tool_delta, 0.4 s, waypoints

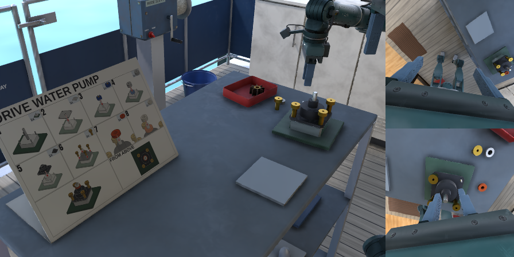R 351 482 1064, 0 100 0, 15 0 99, 38. L 335 242 614, 0 100 0, -9 0 100, 110. Base. Camera 1510, 0 53 85, 100 -1 0

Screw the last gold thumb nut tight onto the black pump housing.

R565591540499500430500 L500500499 B500500500
